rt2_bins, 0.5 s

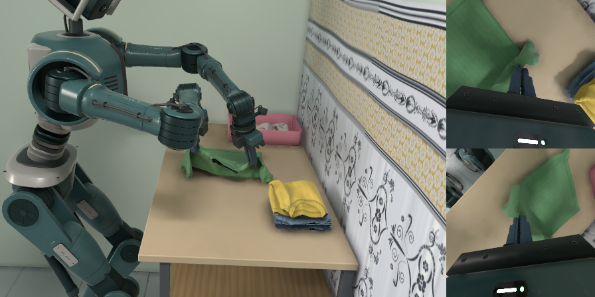R 369 10 105, 12 38 -92, 49 78 39, 2. L 548 -1 76, 28 26 -93, 50 -86 -9, 4. Base. Camera 340 -1358 646, 8 93 -37, 100 -6 6

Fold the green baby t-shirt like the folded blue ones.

0 117 129 134 121 118 127 255 112 126 112 122 151 134 240 128 128 128
